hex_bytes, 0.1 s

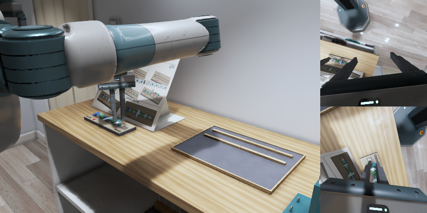R -159 395 967, 0 100 -1, -96 0 -29, 18. L -557 154 1054, 0 100 0, -94 0 34, 128. Base. Camera 456, 0 34 94, 100 1 0

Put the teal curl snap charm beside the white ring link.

7F77E78228017FE73CFF3800800800800800800000800800800
